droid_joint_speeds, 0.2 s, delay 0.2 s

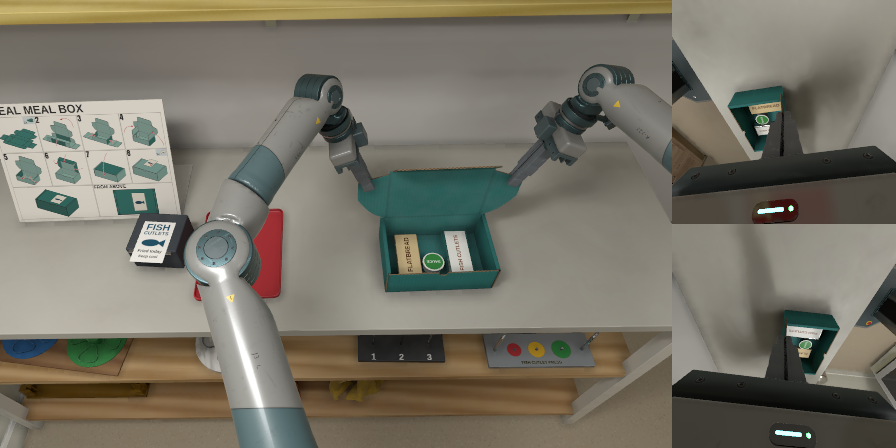R joints 114 21 -117 50 -41 84 -67, 771 -163 200, -2 37 -93, -100 0 2, 2. L joints 105 26 -90 57 -64 90 -55, 762 159 200, 1 -37 -93, 100 4 0, 2. Torso joints 610. Base. Camera 65 218 972, 61 1 -80, 0 -100 -1

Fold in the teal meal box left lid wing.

[0.28, 0.31, -0.17, 0.89, -0.14, -0.69, 0.90, 1.00, 0.10, 0.32, -0.09, 0.79, -0.16, -0.46, 1.14, 1.00, -0.001, 0.000, 0.000, 0.00]
